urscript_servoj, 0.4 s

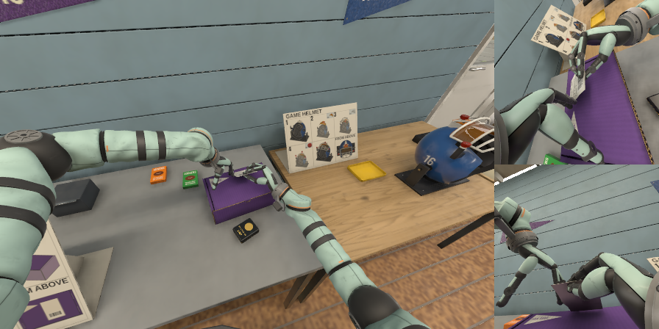R joints 41 3 -21 62 -58 35 107, 582 95 151, 10 97 -21, 76 7 65, 0, tips 13 37 104, 18 43 105, 3 50 103. L joints 88 60 -89 95 92 -58 53, 559 175 133, -16 7 -98, -90 40 18, 81, tips 13 10 103, 18 -88 105, 3 -89 106. Torso joints 246. Base. Head 9 35. Camera 146 15 599, 73 13 -67, 16 -99 -2
servoj([0.7137, 0.0446, -0.3646, 1.0784, -1.0208, 0.6183, 1.8750]) # right
rq_move(255) # right
set_thumb([0.013, 0.037, 0.104]) # right
set_index([0.018, 0.043, 0.105]) # right
set_middle([0.003, 0.050, 0.103]) # right
servoj([1.5348, 1.0399, -1.5513, 1.6563, 1.6053, -1.0054, 0.9177]) # left
rq_move(0) # left
set_thumb([0.013, 0.010, 0.103]) # left
set_index([0.018, -0.088, 0.105]) # left
set_middle([0.003, -0.089, 0.106]) # left
set_torso([0.246])
set_base([0.000, 0.000, 0.0000])
set_head([0.1580, 0.6109])

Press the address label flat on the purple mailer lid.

servoj([0.6600, 0.0523, -0.3747, 1.0731, -1.0144, 0.6551, 1.8326]) # right
rq_move(253) # right
set_thumb([0.018, 0.048, 0.099]) # right
set_index([0.017, 0.032, 0.101]) # right
set_middle([0.003, 0.048, 0.102]) # right
servoj([1.5320, 0.9182, -1.5497, 1.5522, 1.5925, -1.0078, 0.9303]) # left
set_thumb([0.012, 0.011, 0.103]) # left
set_index([0.018, -0.089, 0.104]) # left
set_middle([0.004, -0.089, 0.105]) # left
set_base([0.000, 0.000, 0.0002])
